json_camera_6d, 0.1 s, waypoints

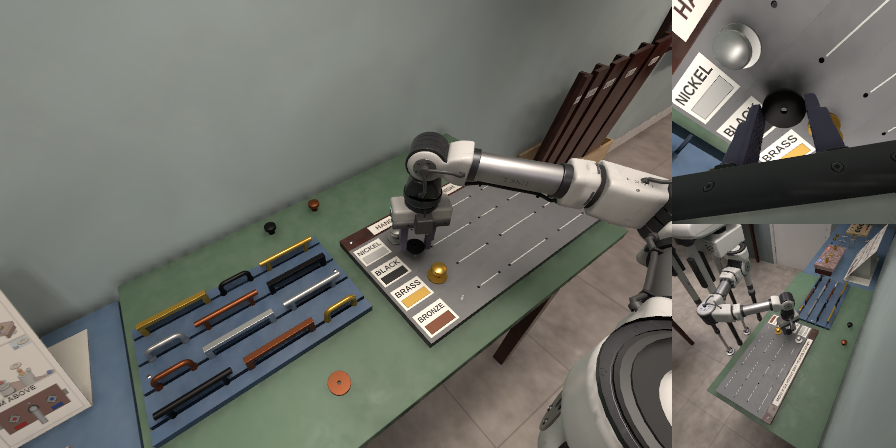R 173 42 705, 8 70 71, 100 -7 -5, 41. Base. Camera 613, -8 -70 -71
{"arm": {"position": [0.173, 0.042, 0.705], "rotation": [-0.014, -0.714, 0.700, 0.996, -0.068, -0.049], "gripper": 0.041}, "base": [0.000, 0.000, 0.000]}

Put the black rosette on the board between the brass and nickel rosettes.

{"arm": {"position": [0.175, 0.050, 0.713], "rotation": [-0.063, -0.707, 0.704, 0.994, -0.106, -0.018], "gripper": 0.031}, "base": [0.000, 0.000, 0.000]}
